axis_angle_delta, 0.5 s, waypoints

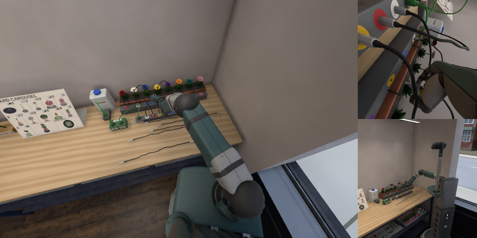R 684 466 128, 89 -1 -47, 6 99 9, 2, tips 17 34 106, 19 56 108, 7 45 63. Base. Head 10 57. Camera 10 185 893, 53 9 -84, 17 -99 0

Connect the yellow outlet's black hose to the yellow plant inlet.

position: 1.1 -0.4 -2.2; rotation: -0.67 -0.74 0.06 2.3; gripper: 0.0; thumb: 0.2 1.4 -0.7; index: 0.3 -1.3 -0.8; middle: 0.0 0.0 0.1
base: 0.0 0.0 -0.1
